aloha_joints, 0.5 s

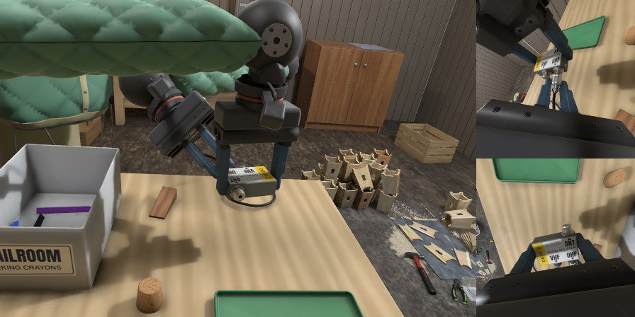R joints 96 24 -88 78 -89 95 81, 915 -44 110, 4 -2 -100, -45 -89 0, 75. L joints 85 25 -86 111 23 -94 -145, 845 -35 104, 88 11 -46, -30 -63 -72, 17. Torso joints 521. Camera 1194 -401 372, -58 68 -44, 72 69 10
[1.479, 0.435, -1.509, 1.931, 0.400, -1.632, -2.534, 0.16, 1.669, 0.411, -1.538, 1.365, -1.549, 1.651, 1.418, 0.68, 0.521]

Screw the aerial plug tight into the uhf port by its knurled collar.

[1.457, 0.450, -1.459, 1.931, 0.459, -1.589, -2.517, 0.29, 1.666, 0.413, -1.537, 1.370, -1.549, 1.648, 1.422, 0.56, 0.521]
